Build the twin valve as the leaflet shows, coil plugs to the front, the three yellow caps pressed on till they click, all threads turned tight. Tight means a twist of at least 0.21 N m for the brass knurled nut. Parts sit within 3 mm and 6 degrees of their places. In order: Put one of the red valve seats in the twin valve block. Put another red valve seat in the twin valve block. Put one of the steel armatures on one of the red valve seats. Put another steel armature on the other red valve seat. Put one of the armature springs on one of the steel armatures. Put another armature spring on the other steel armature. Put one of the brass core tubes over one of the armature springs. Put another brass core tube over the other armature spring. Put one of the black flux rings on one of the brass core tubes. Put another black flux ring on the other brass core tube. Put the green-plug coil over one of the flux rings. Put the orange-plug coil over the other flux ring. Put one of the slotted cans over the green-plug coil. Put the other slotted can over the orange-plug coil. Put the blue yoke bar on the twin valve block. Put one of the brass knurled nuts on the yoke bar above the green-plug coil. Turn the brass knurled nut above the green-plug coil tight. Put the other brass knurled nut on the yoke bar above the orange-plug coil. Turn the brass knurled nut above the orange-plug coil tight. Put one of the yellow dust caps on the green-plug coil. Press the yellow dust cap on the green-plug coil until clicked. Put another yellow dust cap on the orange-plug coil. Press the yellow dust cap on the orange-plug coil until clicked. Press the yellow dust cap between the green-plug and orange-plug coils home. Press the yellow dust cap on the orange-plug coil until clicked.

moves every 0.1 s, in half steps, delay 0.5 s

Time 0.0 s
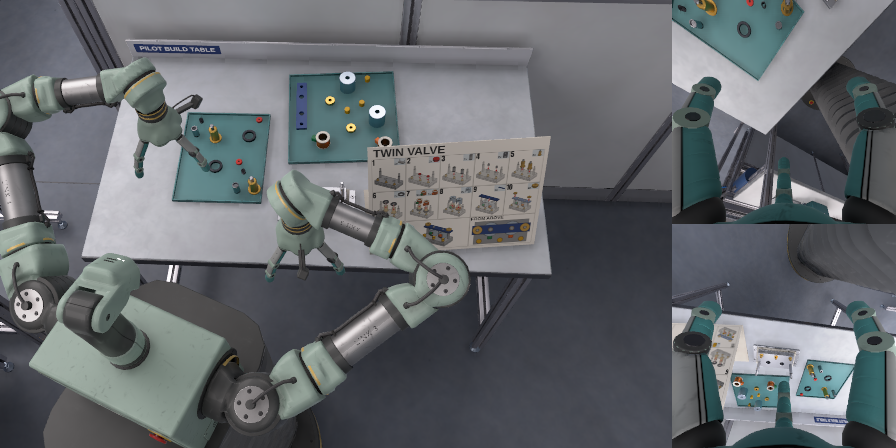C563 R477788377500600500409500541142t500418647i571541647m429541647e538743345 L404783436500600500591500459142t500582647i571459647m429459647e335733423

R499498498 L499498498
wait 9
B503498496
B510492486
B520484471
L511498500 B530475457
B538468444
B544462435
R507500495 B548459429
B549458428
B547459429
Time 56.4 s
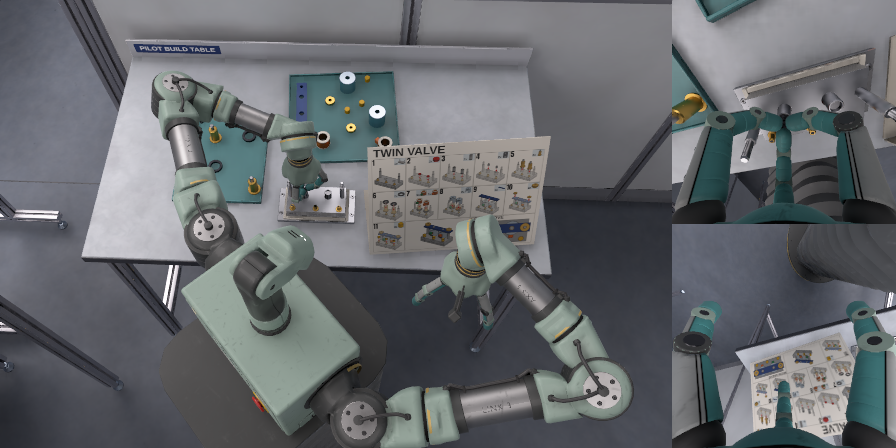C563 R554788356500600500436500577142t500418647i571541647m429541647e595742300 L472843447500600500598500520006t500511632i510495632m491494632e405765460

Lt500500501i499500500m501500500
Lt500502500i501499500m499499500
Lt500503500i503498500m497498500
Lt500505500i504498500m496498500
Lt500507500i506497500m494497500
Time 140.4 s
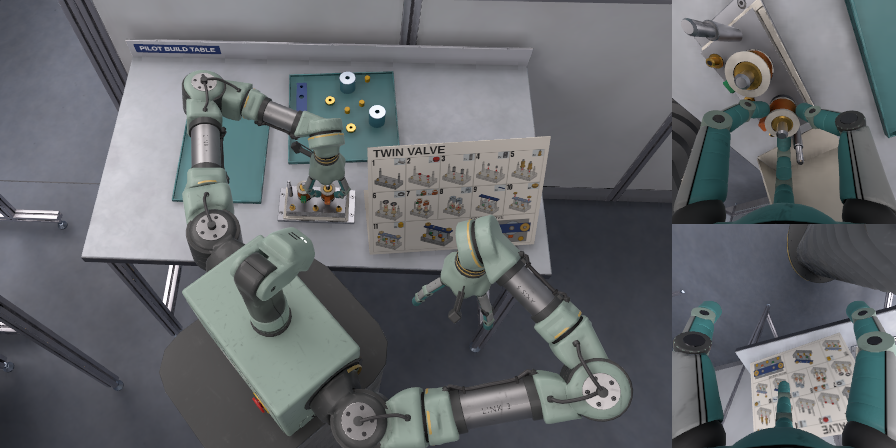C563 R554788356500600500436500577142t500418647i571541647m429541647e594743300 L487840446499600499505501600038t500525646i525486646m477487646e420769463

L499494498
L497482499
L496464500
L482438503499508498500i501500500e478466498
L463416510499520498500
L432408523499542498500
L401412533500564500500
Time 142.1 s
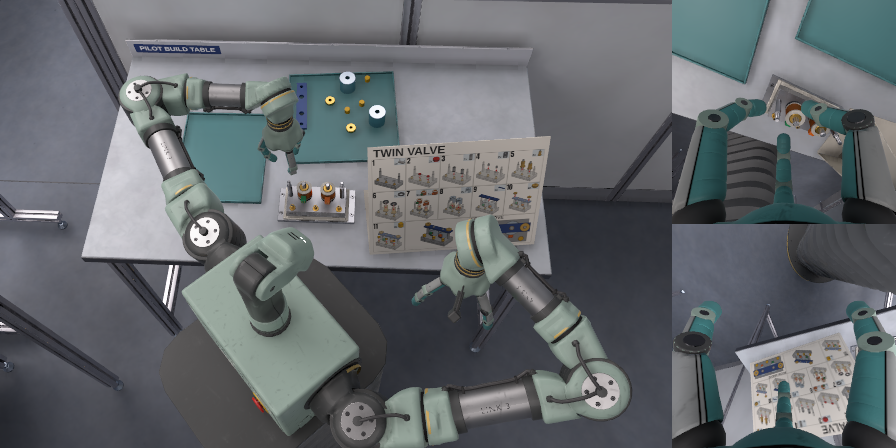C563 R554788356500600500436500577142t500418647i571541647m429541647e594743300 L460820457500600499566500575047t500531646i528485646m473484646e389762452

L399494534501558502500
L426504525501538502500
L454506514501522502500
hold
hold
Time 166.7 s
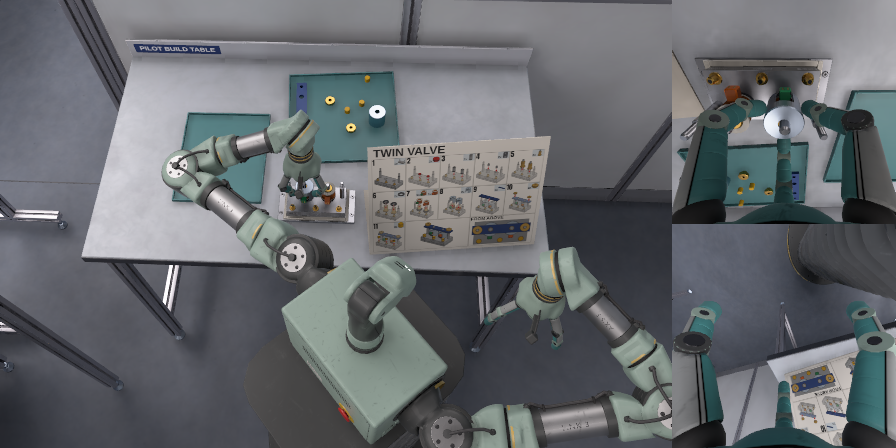C563 R594814353500600500438500578142t500418647i571541647m429541647e633769297 L472839447499600499412499453049t500532646i528484646m472483646e408801433

hold
L499488496
L499474496
L503450501500502500500
L507422508500508500500
L520414524500526500500
L538424547500556500500
L552450565499584498500
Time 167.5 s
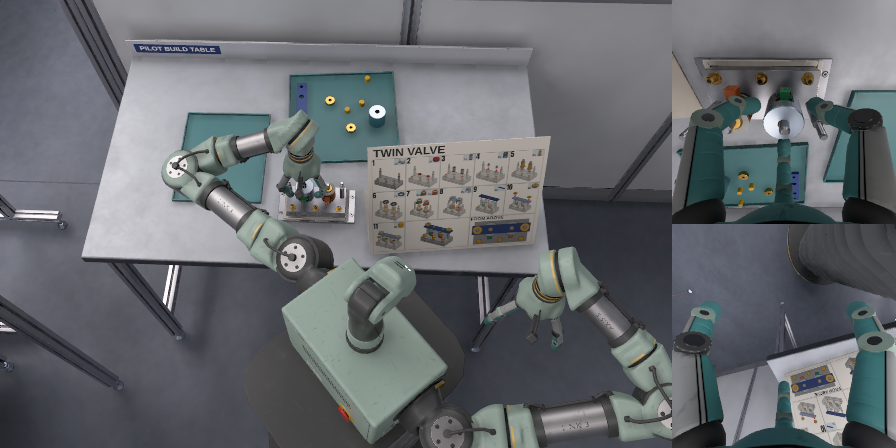C563 R594814353500600500438500578142t500418647i571541647m429541647e633769297 L472839447499600499412499453060t500538647i533481646m467481646e408801433

L558474576499600498500
L558494576499608498500
L554504571499610498500
L550508566501612497500
L546510561501612497500
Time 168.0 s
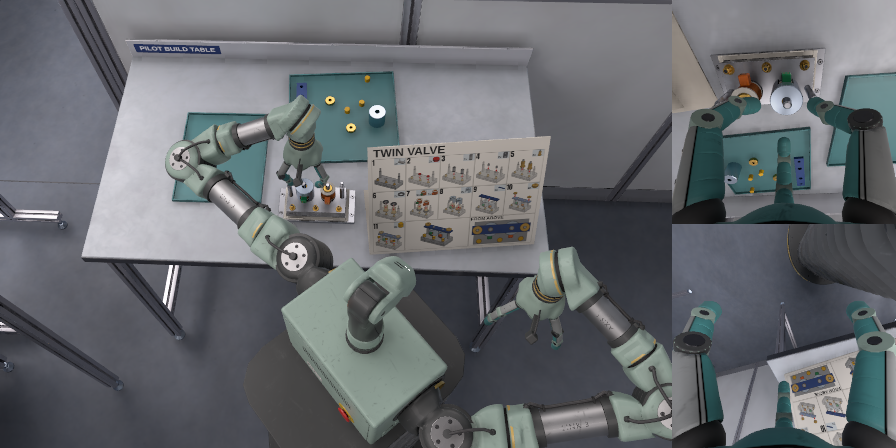C563 R594814353500600500438500578142t500418647i571541647m429541647e633769297 L475826451499600499406499467060t500538646i533481646m467481646e414793440

L545510559501612497500
L542510556502610499500
L544510556502610499500
L541508555502610499500
L541510555502612499500
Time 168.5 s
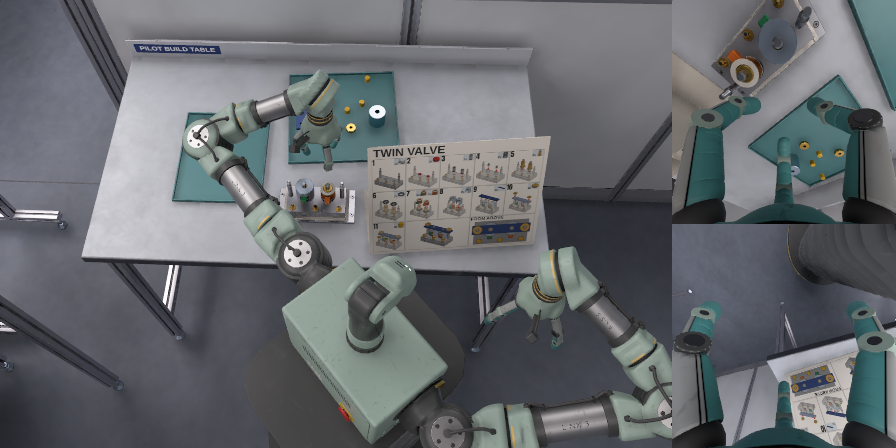C563 R594814354500600500438500578142t500418647i571541647m429541647e633769297 L486825465500600498406500535060t500538646i533481646m467481646e423788448

L541508555501612497500
L541510555501612497500
L543508554499612498500
L541510555500612500500
L544510556502612499500e559484524
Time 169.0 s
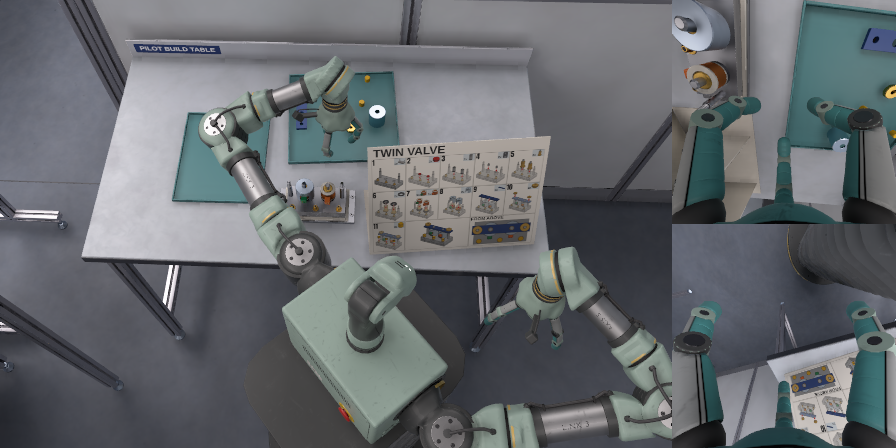C563 R594814353500600500438500578142t500418647i571541647m429541647e633769297 L494828477499600499452501588060t500538647i533481646m467481646e432787454

L545510558502610499500
L545510559502610499500
L546508561502610499500
L548510565502612499500
L551512568501608497500
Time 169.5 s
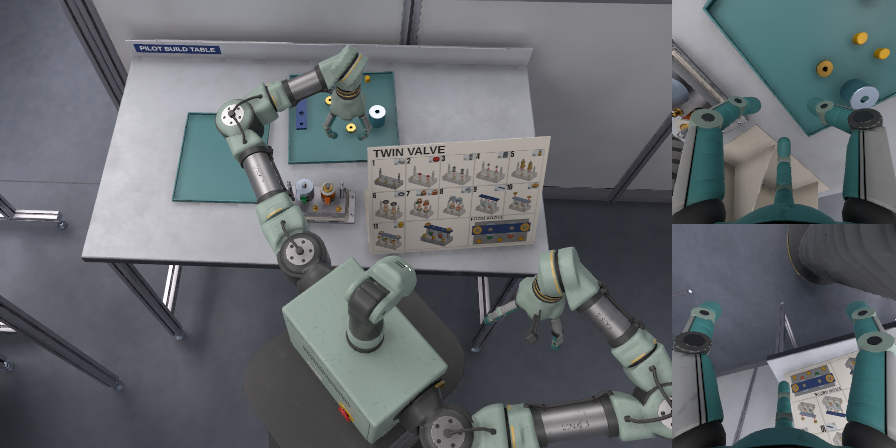C563 R594814353500600500438500578142t500418647i571541647m429541647e633769297 L501830486500600498514502599060t500538646i533481646m467481646e439786458

L554514571501604497500
L551520568502592499500
L545530559502578499500
L535536544502556499500
L521538526502534499500
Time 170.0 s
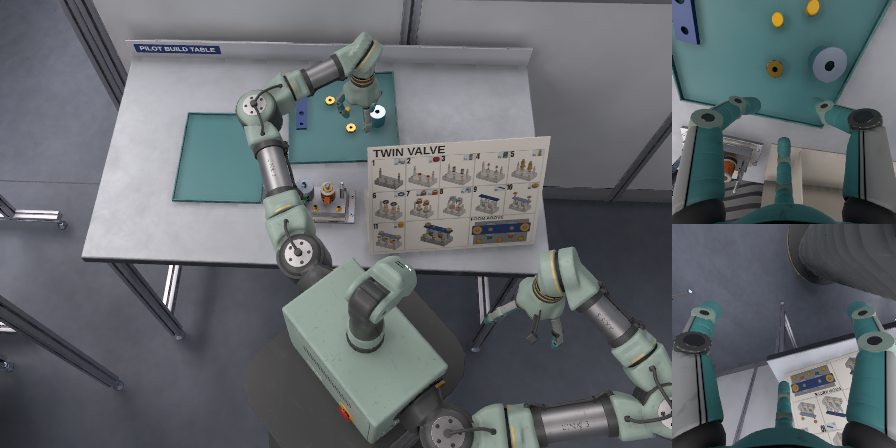C563 R594814353500600500438500578142t500418647i571541647m429541647e633769297 L511833499499600499580501560060t500538646i533481646m467481646e454783462

L509530512
L503518503
hold
hold
hold
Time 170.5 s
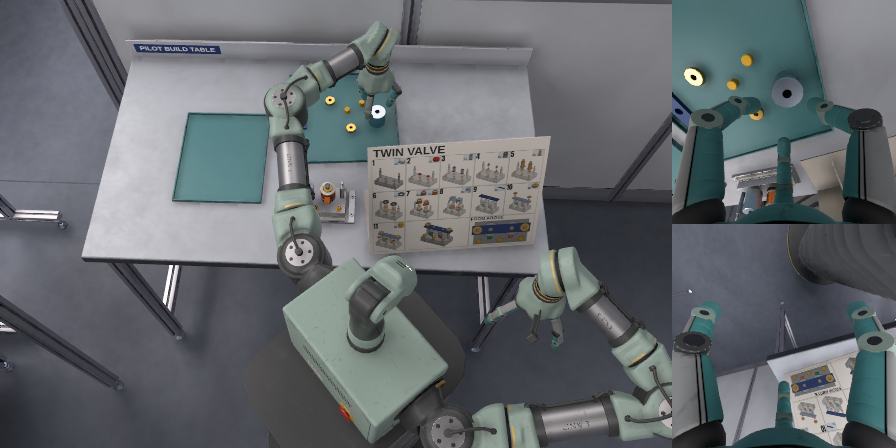C563 R595814353500600500438500578142t500418647i571541647m429541647e633769297 L520838511500600499599501511060t500538646i533481646m467481646e467783465

hold
L499496496500480500500
L499498498500456500500
L499498498500428500500
L501502497500414500500
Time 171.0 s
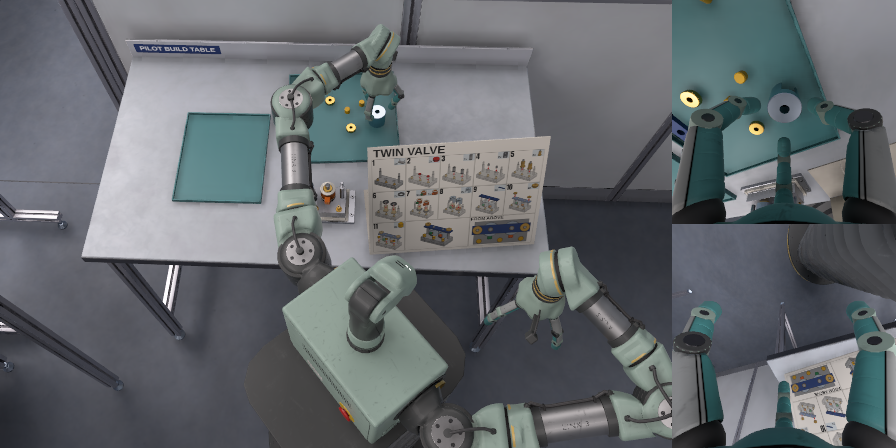C563 R594814353500600500438500578142t500418647i571541647m429541647e633769297 L520842513500600500600500506060t500538646i533481646m467481646e468784465

L501516497500420500500
L501530497500438500500
L501538497502462499500
L499536498
L499524496500492500500
L499512496
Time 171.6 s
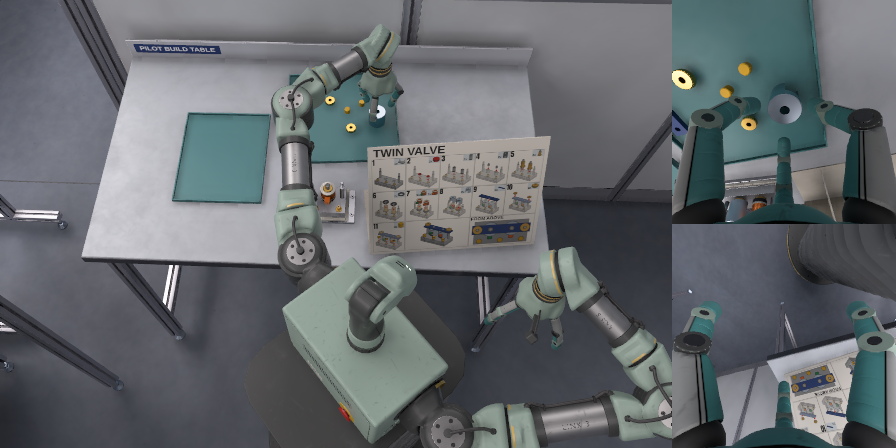C563 R594814353500600500438500578142t500418647i571541647m429541647e633769297 L521842513500600500592500539060t500538646i533481646m467481646e468786465

hold
hold
hold
hold
Lt500495500i496502500m504502500
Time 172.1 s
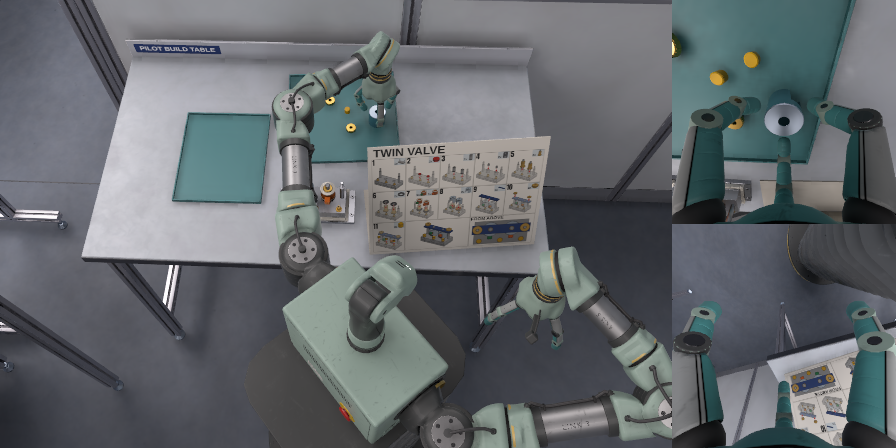C563 R594814354500600500438500578142t500418647i571541647m429541647e633769297 L521848513500600500581500558060t500538646i533481646m467481646e468789465

hold
Lt500495500i496502500m504502500
Lt500495500i496503500m504502500
Lt500495500i496503500m504502500
Lt500495500i496503500m504502500
Lt500501500i496502500m504502500
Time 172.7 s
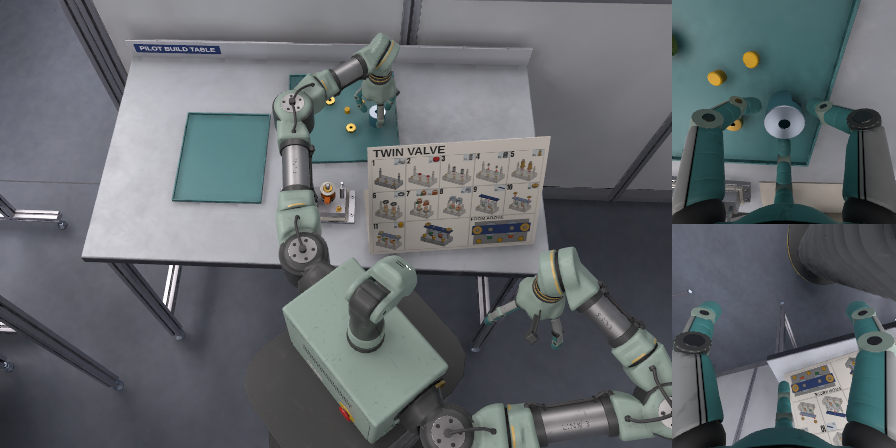C563 R594814353500600500438500578142t500418647i571541647m429541647e633769297 L521849513500600499581500559054t500535646i531482646m469482646e468789465

Lt500502500i500499500m504502500
Lt500496499i496502499m504502499
Lt500489497i489506496m510506496
Lt500484494i482510492m516509492
Li482511492m517510492
L499488496t500486495
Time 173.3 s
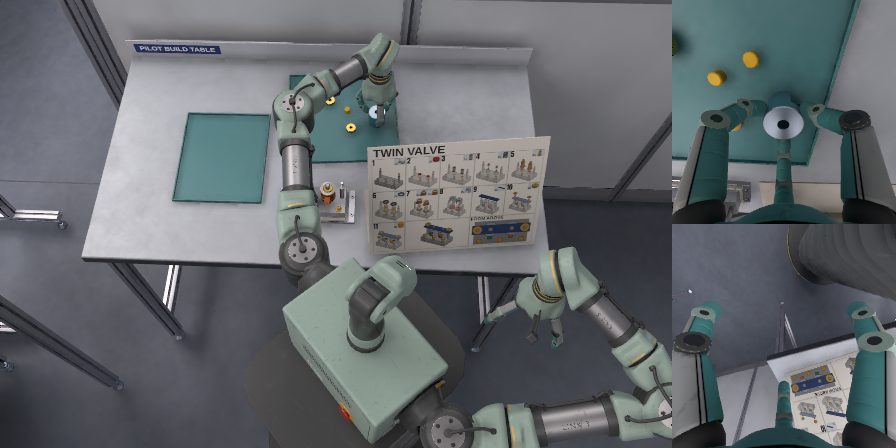C563 R594814353500600500438500578142t500418647i571541647m429541647e633769297 L521849513500600499581500559044t500530647i526485647m474485647e468789465

L499472496
L487452488502504499500
L469434471502512499500
L441424450502522499500
L415424428500534500500
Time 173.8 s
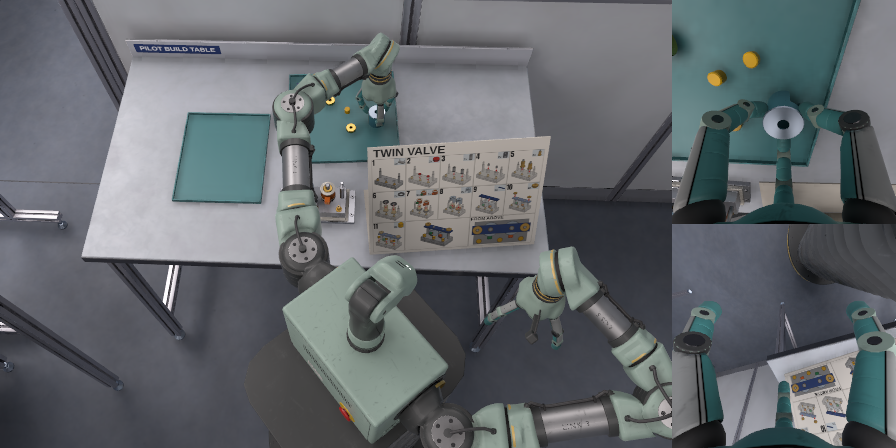C563 R594814354500600500438500578142t500418647i571541647m429541647e633769297 L521849513500600499581501559040t500527646i525485646m476486646e468789465

L396432413500546500500
L385444402498556501500
L382454394498564501500
L382460390498572501500
L385464387498580501500
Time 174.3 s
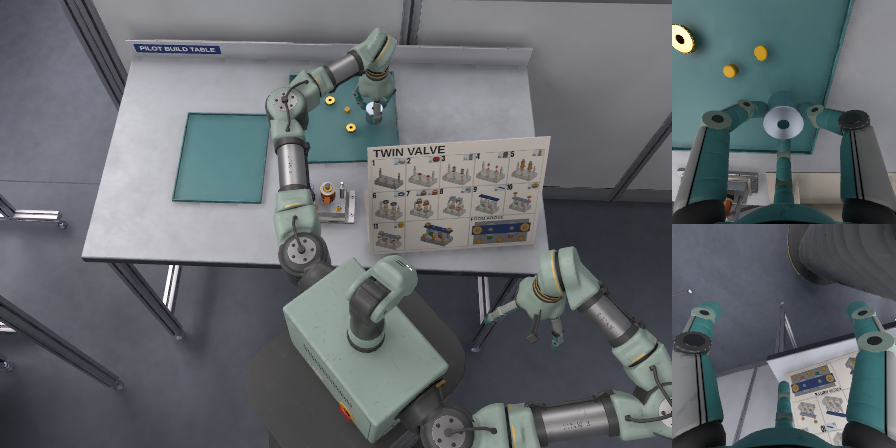C563 R595814354500600500438500578142t500418647i571541647m429541647e633769297 L516840509500600500585500553040t500527646i525485646m476486646e458785464

L388468383500590500500
L395470383500598500500
L404472384500606500500
L419472388498610501500
Re501502502 L434474395499612503500e434504443
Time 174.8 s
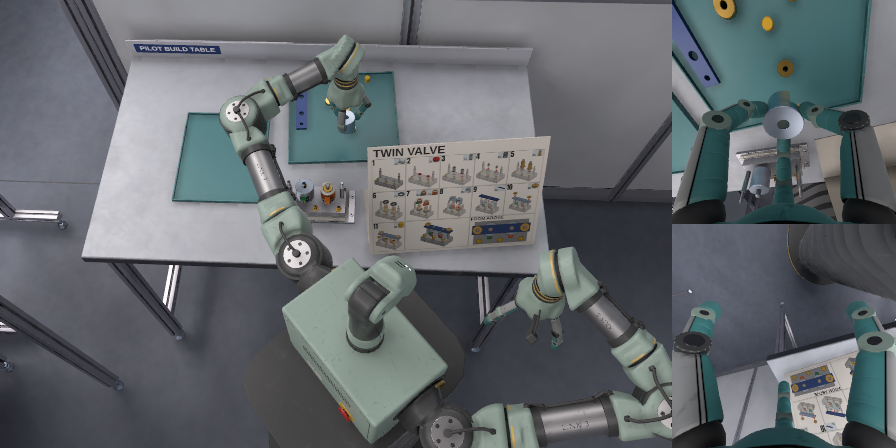C563 R594814353500600500438500578142t500418647i571541647m429541647e633769297 L495831491500600500598500519040t500527646i525485646m476486646e433786454

L450472404499614503500i482510492m517508493e446490453
Re501502502 L469472411501614502500e460480460
Re501502502 L489470418500614500500e474474474
L508470423500614500500
L533470431498612501500
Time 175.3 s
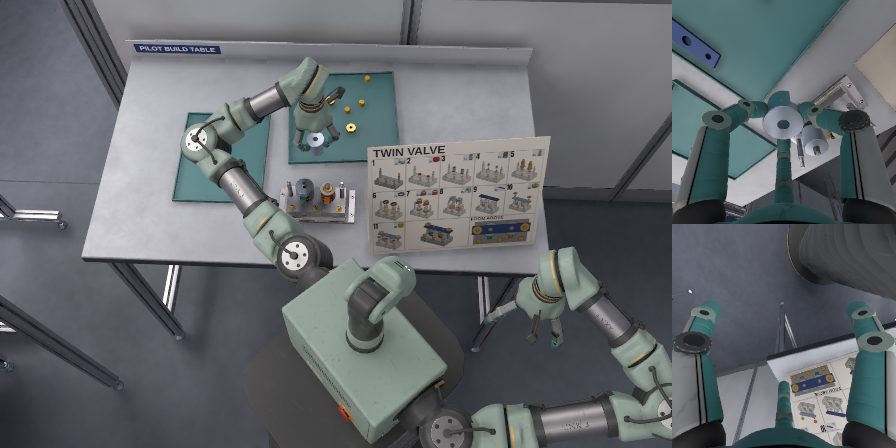C563 R594814353500600500438500578142t500418647i571541647m429541647e633769297 L477826470501600500590499456040t500527646i525485646m476486646e415792442

L557470438498606501500
L574476449498594501500
L583486460500574500500
L571502474500550500500
L547516483500528500500
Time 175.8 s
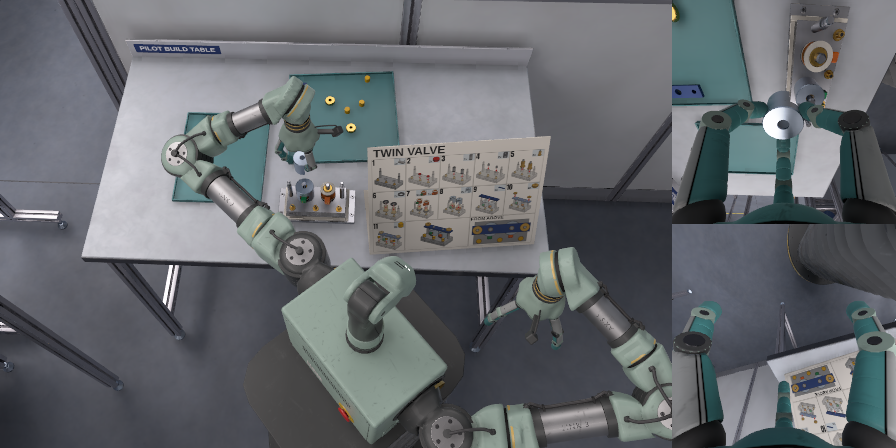C563 R594814353500600500438500578142t500418647i571541647m429541647e634770297 L472822456501600501544500410040t500527646i525485646m476485646e410789436

L522520491
L507514495
L500506496
hold
hold
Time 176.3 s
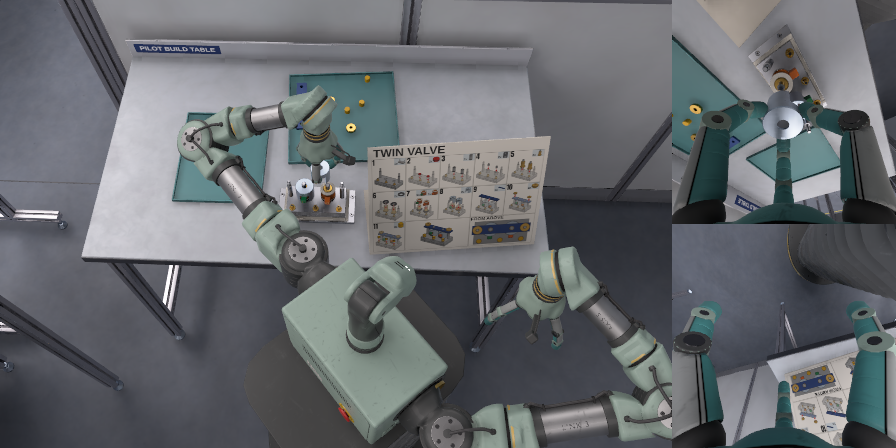C563 R595814354500600500438500578142t500418647i571541647m429541647e634770297 L485818447500600500487500401040t500527646i525485646m476485646e420786446

hold
hold
L498512494
L497526493
L497536493
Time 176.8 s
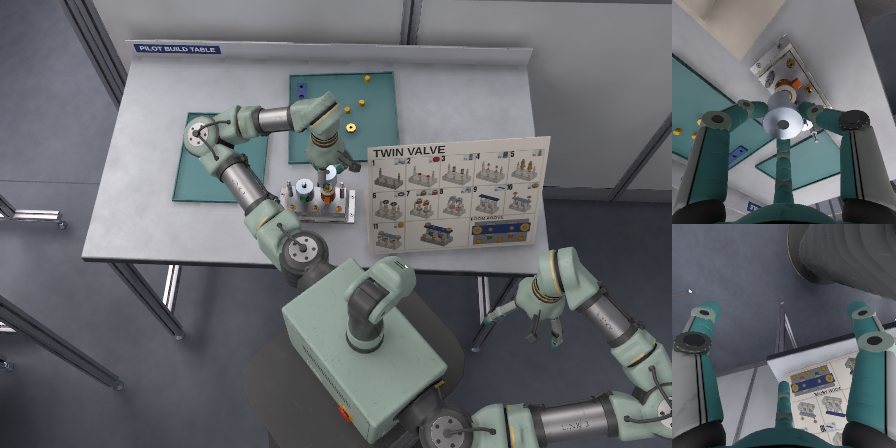C563 R594814353500600500438500578142t500418647i571541647m429541647e633769297 L487821446500600500482500402040t500527646i525485646m476485646e422787447

L498536494
L499528496
L499520496
L499516498
L501518497
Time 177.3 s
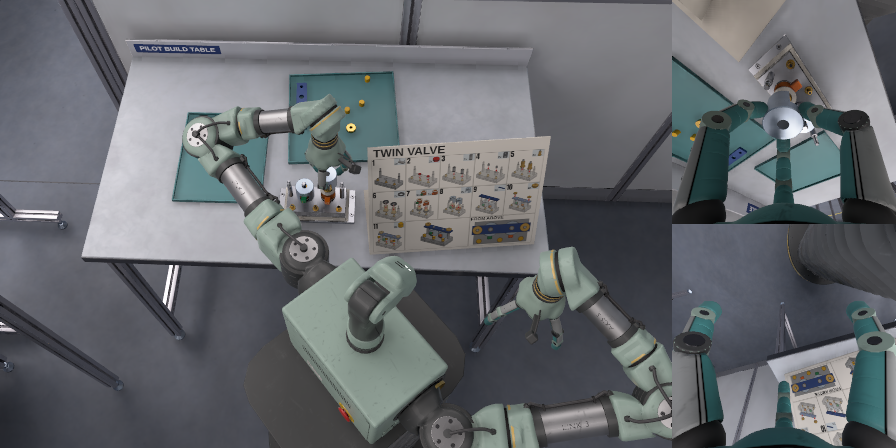C563 R594814353500600500438500578142t500418647i571541647m429541647e633769297 L487825446500600500482500402040t500527646i525485646m476485646e420787446

L499530498
L499542498
L499548498
L499542498
L499528498
